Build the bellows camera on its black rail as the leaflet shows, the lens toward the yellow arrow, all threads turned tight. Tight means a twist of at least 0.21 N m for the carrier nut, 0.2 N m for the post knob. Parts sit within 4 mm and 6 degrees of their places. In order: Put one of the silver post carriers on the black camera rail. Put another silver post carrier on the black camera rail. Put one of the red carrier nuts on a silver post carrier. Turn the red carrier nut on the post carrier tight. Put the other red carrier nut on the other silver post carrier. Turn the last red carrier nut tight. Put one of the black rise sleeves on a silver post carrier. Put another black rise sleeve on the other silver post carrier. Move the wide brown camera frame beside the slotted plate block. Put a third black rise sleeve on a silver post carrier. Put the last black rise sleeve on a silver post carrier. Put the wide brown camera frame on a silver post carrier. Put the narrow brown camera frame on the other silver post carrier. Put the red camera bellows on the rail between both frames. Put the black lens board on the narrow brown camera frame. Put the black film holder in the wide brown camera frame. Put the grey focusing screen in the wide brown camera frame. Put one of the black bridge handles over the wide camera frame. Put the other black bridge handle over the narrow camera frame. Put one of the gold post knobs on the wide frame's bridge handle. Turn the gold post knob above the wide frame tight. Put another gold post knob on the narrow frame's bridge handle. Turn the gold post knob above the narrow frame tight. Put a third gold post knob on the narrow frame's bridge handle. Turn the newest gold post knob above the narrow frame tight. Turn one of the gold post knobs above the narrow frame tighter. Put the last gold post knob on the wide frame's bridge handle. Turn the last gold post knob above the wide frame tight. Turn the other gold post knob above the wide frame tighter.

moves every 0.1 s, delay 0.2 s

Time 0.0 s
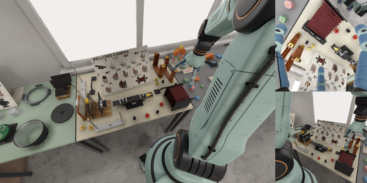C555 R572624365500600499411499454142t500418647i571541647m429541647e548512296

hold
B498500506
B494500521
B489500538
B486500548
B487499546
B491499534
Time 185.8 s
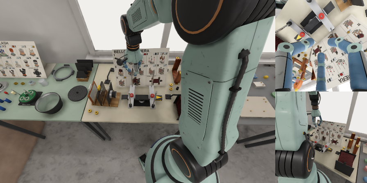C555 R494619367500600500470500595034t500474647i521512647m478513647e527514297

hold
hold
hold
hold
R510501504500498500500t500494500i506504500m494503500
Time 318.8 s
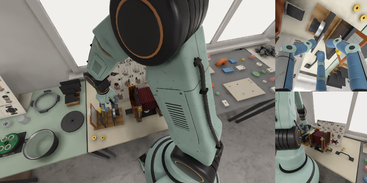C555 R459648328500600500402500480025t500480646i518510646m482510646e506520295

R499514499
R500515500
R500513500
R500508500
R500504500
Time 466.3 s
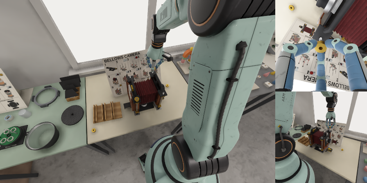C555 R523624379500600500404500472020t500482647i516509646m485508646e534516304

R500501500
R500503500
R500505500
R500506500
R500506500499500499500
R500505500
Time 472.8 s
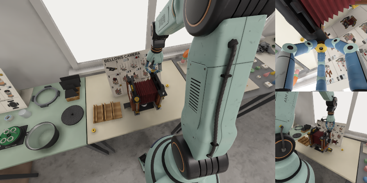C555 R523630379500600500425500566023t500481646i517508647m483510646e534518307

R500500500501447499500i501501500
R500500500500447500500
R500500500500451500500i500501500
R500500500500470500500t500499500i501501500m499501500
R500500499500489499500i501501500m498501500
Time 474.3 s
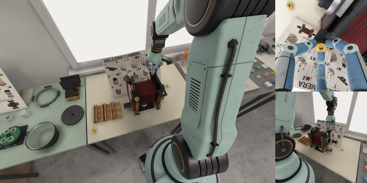C555 R523630379499600500405500469022t500481647i517509647m483510648e534518307

R500500499500550500500t500511495i485492492m513492492
R500500500500550501500t500512495i484492492m514492492
R500499500500549501500i483491491m515491491
R500499500500533500500m515492492
R499500500500513500500
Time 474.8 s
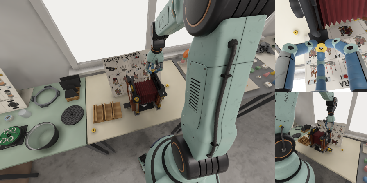C555 R524631379500600500417500556019t500482646i516509646m485508646e534518307

Rt500509496i487493493m511494494
R500499500i487493494
Rt500508496i488494494m511495494
R500500500500502500500t500504498i494497497m506497497
R500500500500506500500t500501500i499500500m500499500
R500500500500495500500t500498500i502501500m498501500
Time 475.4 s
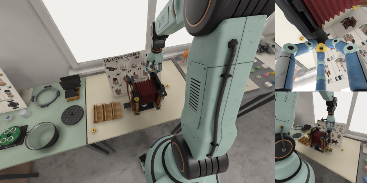C555 R524631379500600500430500571020t500482646i516509646m485508646e534518307

R500500500500470500500t500496500i503502500m497502500
R500500500500453500500
R500500500500448499500
R500500500500448499500m499501500
R500500500500447500500
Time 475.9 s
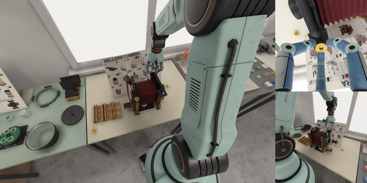C555 R524631379500600500406500534028t500478646i519511647m482510646e534518307

R500500500500459500500
R500500500501480500500m499500500
hold
R500500499500500500500t500499500
Ri500501500
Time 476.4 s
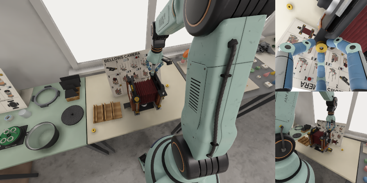C555 R523631379499600500405500468029t500478646i520511647m481511647e534518307

R500500500500499500500t500505500i496498500m504498500
R500500500500496500500t500505500
R500500500500496500500t500505500i496497500m504498500
R500500500500500500500i499500500m505498500
R500500500500511500500t500504498i494497497m506497497
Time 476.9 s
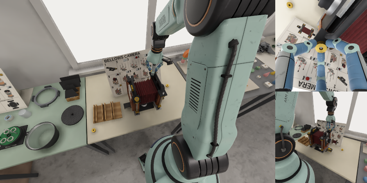C555 R524631379499600500407500464023t500481647i517510647m483510647e534518307

R500500500500529500500t500509496i488493494m511494494
R500500500500544500500i487492493m512492493
R500499500500549500500t500509496i486493493m512491493
R500499500500550501500t500511495i485492492m513490492
R500499500500551501500t500512494i483492491m514489491
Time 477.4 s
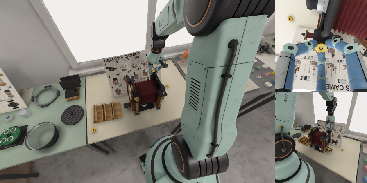C555 R523631379500600501401500511020t500482646i516509646m485510646e534518307

R501499500500542501500
R500499500500523500500
hold
hold
hold
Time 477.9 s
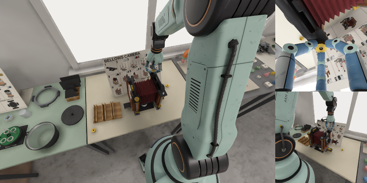C555 R523631379500600501430500571020t500483646i515509646m485509646e534518307

hold
hold
R501498500
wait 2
R501498500500504501500t500509496i488493494m511492494
Rt500503499i496498498m504497498
R500499500500484500500t500499500i501501500m499500500
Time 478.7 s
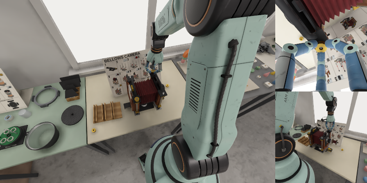C555 R524631379500600501430500572020t500483646i515509646m485509646e534518307

R500499500500460499500t500497500i502502500m497501500
R500499500500450499500t500497500i502501500m497502500
R500500500500447499500
R500500500500447499500i502501500
R500500500500451500500t500499500
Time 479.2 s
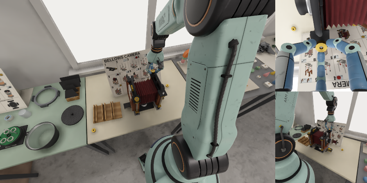C555 R524630379500600500401500514027t500479646i518511647m481511647e534518307

R500500500500470500500t500499500m499500500
R500501500500489500500t500499500
Rt500499500
R500500500
R500500500500500500500t500503500i497498500m503498500
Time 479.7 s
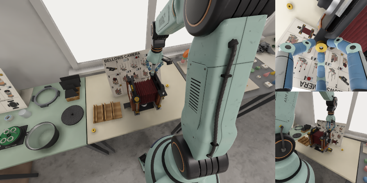C555 R523630379500600500405500467030t500478647i520512647m480511647e534518307

R500500500500497500500t500505500i495497500m504498500
R500500500500495500500t500505500m504498500
R500500500500498500500i495497500m505497500
R500500500500503500500t500502499i497498499m503498499
R500500500500520500500t500507497i491494495m509495495
R500500500500539500500t500512494i485491491m515492491
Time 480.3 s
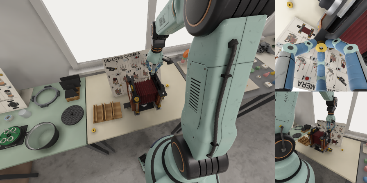C555 R523630379500600500407500464022t500481647i516510648m483509647e534518307

R500500500500548500500t500514494i483491490m516490491
R500500500500549500500t500513494m515490491
R500500500500550501500i483493490
R500499500500549501500
R500499500500533500500i483493491m514489491
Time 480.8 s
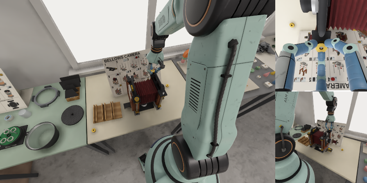C555 R524630379500600500405500530019t500482646i516508647m485510646e534518307

R500499500500513500500
Rt500509496i487496494m510491494
Rt500508496m509492494
hold
R500500501500502500500t500504498i494498497m505496497
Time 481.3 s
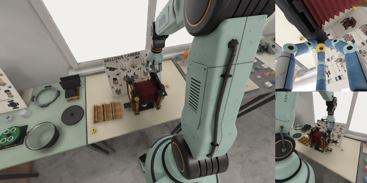C555 R524630379500600500430500571020t500482646i515508646m485509646e534518307

R500500501500506500500t500501500i500499500m501500500
R500499500500495500500t500498500i502501500m499501500
R500500500500471500500t500497500i503502500m497502500
R500500500500453500500
R500500500500448500500
